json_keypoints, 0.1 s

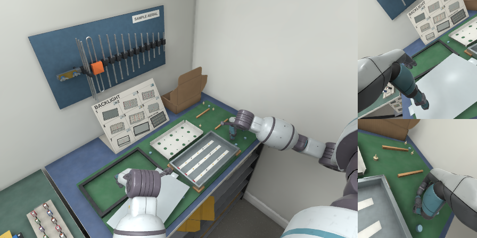R 575 -435 861, -1 1 -100, 58 -81 -1, 1, tips 24 42 133, 27 72 135, 9 54 90. L 592 241 1010, 0 -1 -100, -100 0 0, 119, tips 21 14 152, 30 -130 154, 6 -130 154. Base. Camera 162 448 1783, 52 -54 -65, -71 -70 1
{"right": {"points": [575.4, -435.3, 981.3, 568.5, -426.1, 861.4, 580.8, -443.3, 861.2], "thumb": [23.9, 41.6, 133.0], "index": [26.9, 72.1, 135.1], "middle": [8.9, 54.3, 90.5]}, "left": {"points": [591.5, 241.8, 1130.4, 522.1, 241.4, 1010.3, 661.1, 240.9, 1010.5], "thumb": [21.5, 13.6, 151.9], "index": [29.9, -129.7, 153.6], "middle": [5.8, -130.2, 154.5]}, "base": [0.0, 0.0, 0.000]}

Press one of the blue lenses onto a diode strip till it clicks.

{"right": {"points": [575.3, -435.4, 985.3, 568.8, -426.5, 865.4, 580.4, -442.8, 865.3], "thumb": [24.8, 49.1, 129.6], "index": [27.8, 65.3, 132.0], "middle": [8.9, 54.3, 86.6]}, "left": {"points": [591.7, 241.8, 1130.7, 522.4, 241.4, 1010.5, 661.4, 240.9, 1010.8], "thumb": [21.4, 13.5, 151.9], "index": [29.9, -129.6, 153.6], "middle": [5.8, -130.1, 154.5]}, "base": [0.0, -0.1, 0.000]}
